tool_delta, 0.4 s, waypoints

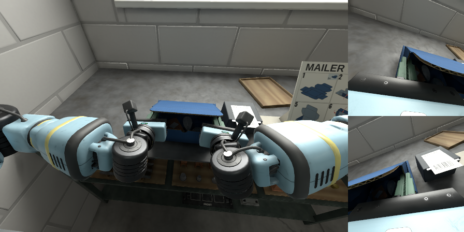R 140 322 306, 14 31 94, 98 8 -18, 2. L -67 321 336, 11 31 95, 99 -6 -10, 2. Base. Head 6 44. Camera 428, 0 70 71, 100 0 0

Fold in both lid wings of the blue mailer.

R511500502497489500498 L509500501501490500498 B500500500
